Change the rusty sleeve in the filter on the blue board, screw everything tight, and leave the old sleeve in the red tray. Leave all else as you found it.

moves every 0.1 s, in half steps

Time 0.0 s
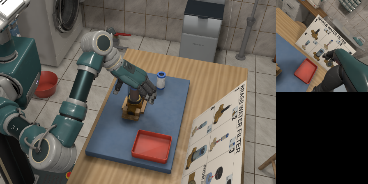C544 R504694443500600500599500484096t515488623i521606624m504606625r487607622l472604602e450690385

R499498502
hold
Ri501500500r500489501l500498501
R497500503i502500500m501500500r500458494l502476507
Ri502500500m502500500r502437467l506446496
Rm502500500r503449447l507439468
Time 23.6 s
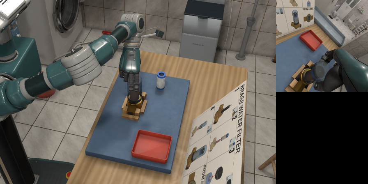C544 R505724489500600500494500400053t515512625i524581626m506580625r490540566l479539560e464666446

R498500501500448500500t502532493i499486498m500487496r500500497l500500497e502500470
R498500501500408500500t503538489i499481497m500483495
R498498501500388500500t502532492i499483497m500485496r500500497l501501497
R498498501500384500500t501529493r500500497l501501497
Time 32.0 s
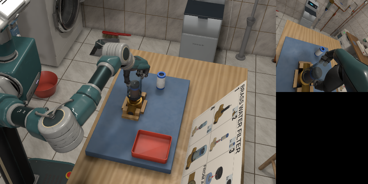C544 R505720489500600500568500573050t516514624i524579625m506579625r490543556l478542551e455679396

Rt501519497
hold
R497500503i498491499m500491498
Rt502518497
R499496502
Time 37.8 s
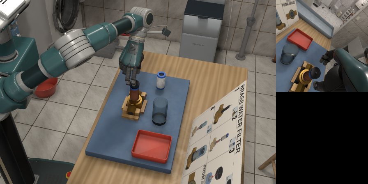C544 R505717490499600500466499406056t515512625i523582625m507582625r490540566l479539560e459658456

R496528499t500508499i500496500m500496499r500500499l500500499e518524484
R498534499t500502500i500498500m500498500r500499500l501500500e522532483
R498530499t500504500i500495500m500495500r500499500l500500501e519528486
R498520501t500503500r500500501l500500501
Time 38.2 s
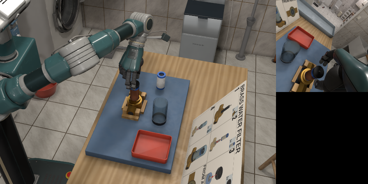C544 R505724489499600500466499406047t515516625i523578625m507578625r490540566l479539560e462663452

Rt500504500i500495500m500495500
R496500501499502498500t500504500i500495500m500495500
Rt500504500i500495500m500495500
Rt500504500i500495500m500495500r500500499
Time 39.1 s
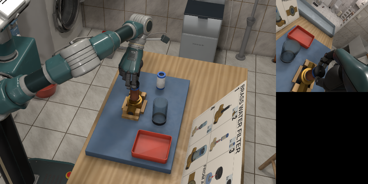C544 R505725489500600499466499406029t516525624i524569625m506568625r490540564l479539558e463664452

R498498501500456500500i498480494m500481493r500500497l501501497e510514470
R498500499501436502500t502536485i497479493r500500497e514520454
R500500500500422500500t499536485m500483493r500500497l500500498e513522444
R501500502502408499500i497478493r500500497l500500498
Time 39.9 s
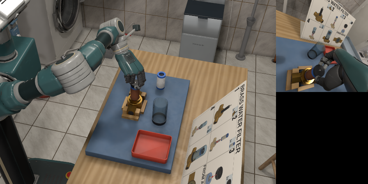C544 R505725489500600500573500431027t515526624i523570625m505566625r491541558l479541553e461661430

R498500501500394500500t506499500i499501500m500499499l500499501
R497500503500392500500t505500500
R497500503500392500500e479536402
R499498502502394499500t495503500i501499500m501501501r499500507l500499506
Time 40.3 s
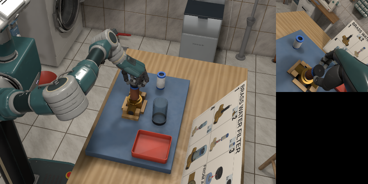C544 R505725489499600499600501502031t520523624i522572626m505566624r491540559l478540554e457666410

R497498503502396499500t495511498i501495499m501498500r499500505l500500505
R499498502502400499500t497519495i500490498m501493498r500501501l500501501
R499498502501406498500t501521494i500489497m500490496r500500498l501500498
R499498502501432498500t501509498i500496499m500495498r500500499l501500499
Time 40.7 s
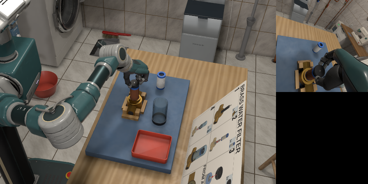C544 R505725489500600500574501567029t516525624i523571625m506568625r490540563l478540557e455678397

R499498502500466500500t501498500i499501500m499500500r500499501l500499501
R497498503500492500500t501497500i499502500m500502500
R497496503500502500500t500497500i499503500m500502500r500500501
R497498503500528500500t501498500i500503500m500503500
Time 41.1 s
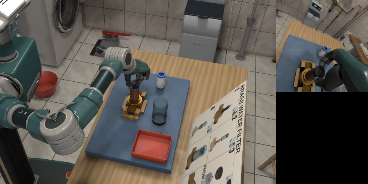C544 R505725489500600500564500577034t516522624i523573625m505570625r490539564l478539558e456681396

R497500503498562501500t500496500i500505500m500504500
R497500503498588501500t499494500i501505500m500507500r500500501l500500501e497436538
R499500502500602500500i501503500m501506500r500500502
R499500502500608500500l501500502
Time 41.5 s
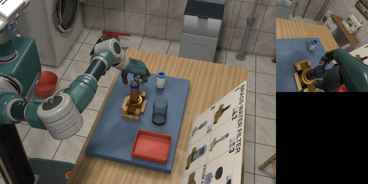C544 R505725489499600500595501531046t516517624i523578625m506577625r490540565l478539558e455670403

R499500502498612501500t499499500
R501500502498612499500e517454606
R499500504498612499500
R499500502498612501500
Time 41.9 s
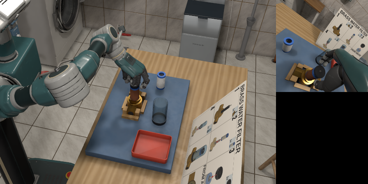C544 R505724489500600501589500454047t515516624i524578625m506578625r490540566l479539560e459661423

R498500501499612502500
R498500501499612502500e526522586
R497502503498612501500e534550571
R497502503499610502500t500505500i500496500m500496500e522538568
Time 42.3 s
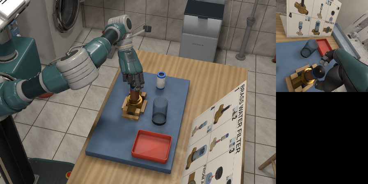C544 R505724489501600501528500404047t515516624i524578625m506578625r490540566l479539560e464665440

R496502501499610502500i500490500m500490500e501504573
R496498501498594501500t500505500i500495500m500495500e488484566
R497498503500554500500t500504500i500495500m500495500
Rt500504500i500497500m500497500
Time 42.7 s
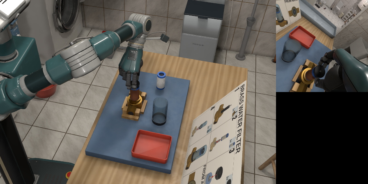C544 R505724490500600500466500406035t515521624i524572625m506571625r490540566l479539560e463664452

Rt500504500i500499500m500499500
Rt500502499i500498499m500498499
R498500501t501514496i499493498m500493497r500501498l500501498
Rt502524493i498487497m499488496r500500497l501500497
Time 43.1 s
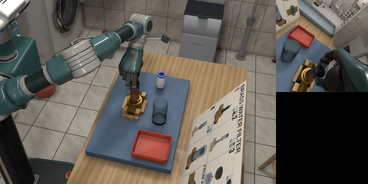C544 R505725489500600500466500406030t515524624i524570625m506569625r490540565l479539559e463664452

R498500499t503528491i498485496m499486495r500500497l501500497
Rr500500497l501500497
Rr500500497
Rt503525492m500489496r500500497l500500498
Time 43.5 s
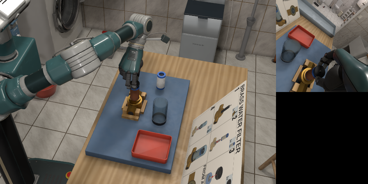C544 R505725489500600500466500406029t515525624i524569625m506568625r490540561l479539555e463664451

Rt502522494i499488497m500490497r500500497l500500498
R498500499500498500500t502519495i499490498m500492498l500500498
R498500499500464500500t502517496i499491498m500493498r500501497l500501498e504506480
R498500499500422500500t502515497i499492499m500494498e512518450
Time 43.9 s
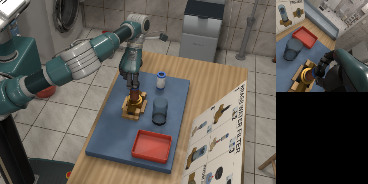C544 R505725489500600500483500402029t515524624i524569625m506568625r490540558l479540553e463664450

R498500499500396500500t501513497i499493498l500501499e513520431
R500500500499390498500t500512497m500495498r499501499l500501499e495490433
R498500501499390498500t500511498i499494499m500496499e480470433
R498500501499390498500t501513497i499494499r500502499l500501499
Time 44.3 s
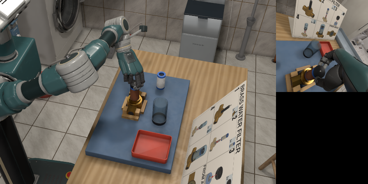C544 R505725489500600500557500418030t515524624i524569625m506568625r490541557l478541551e463663436

R498500501500390500500t501517496i499491498m500493498
R498500501500390500500i499491498e488522397
R499500502500390500500t501516496m500493498
R499500502500390500500t500515497i499492498m500494498
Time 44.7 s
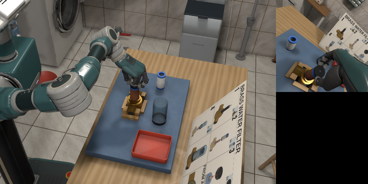C544 R505725489500600499599500484029t515524624i524569625m506568625r490543556l478542551e460666416

R497500503500388500500
R497500503502390499500
R496498501502394499500t500513497i499492498
R498500501502400499500t500511497m500494498
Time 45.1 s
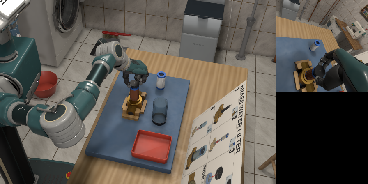C544 R505725489501600499581500558029t515525624i524570625m506568625r490543556l478542551e456677399

R499500502502424501500t500506499i499496499m500497499
R499500502501460502500t500501500i500500501m500499500
Rt500499500i500501500m500501500
R497498503t500499500i500501500m500501500
